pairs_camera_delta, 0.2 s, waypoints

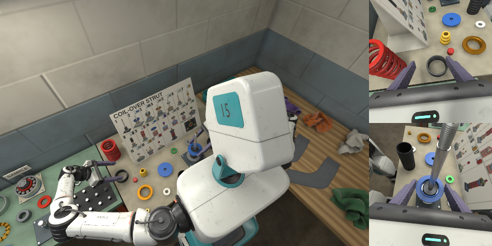R 63 146 1097, -62 69 38, -47 -71 52, 84. L -379 266 1055, 56 13 82, 56 66 -49, 92. Base. Camera 1856, 2 -61 -80

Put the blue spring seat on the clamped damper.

R: position x=-4 y=+2 z=+2 grip=-10 | L: rotation rx=-0.2 ry=+0.0 rz=+0.5 | base forward=-1 left=+0 turn_left=+0.0
